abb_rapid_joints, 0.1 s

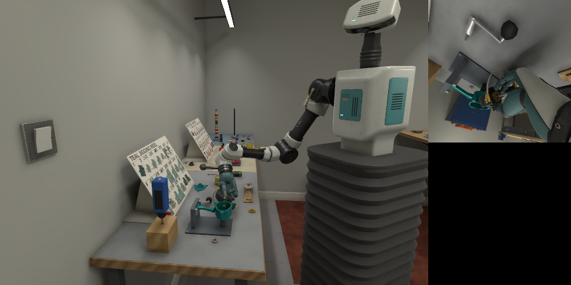R joints 8 27 95 75 -83 119, 472 -204 870, 38 92 -4, -11 0 -99, 26, tips 14 26 124, 25 66 125, 6 68 125, -10 40 60, -22 40 54. Torso joints 390. Base. Camera 852 628 1300, -37 -91 -21, -92 38 -2
MoveAbsJ [8.4,27.0,94.8,74.6,-82.6,119.5], vmax, fine, tool0;
g_MoveTo 26.2;
Set_thumb [13.7,25.7,124.5];
Set_index [24.6,66.0,125.2];
Set_middle [6.0,67.7,125.2];
Set_ring [-9.9,40.2,60.0];
Set_little [-21.6,40.0,54.4];
Set_torso [389.7];
Set_base [0.0,0.0,0.0];

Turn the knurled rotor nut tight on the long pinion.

MoveAbsJ [-2.1,24.2,106.3,58.7,-62.9,103.0], vmax, fine, tool0;
g_MoveTo 23.4;
Set_thumb [14.3,28.5,124.5];
Set_index [24.1,64.0,125.2];
Set_middle [6.0,64.5,125.2];
Set_ring [-9.9,40.2,64.1];
Set_little [-21.6,39.5,58.0];
Set_base [0.0,-0.1,0.0];
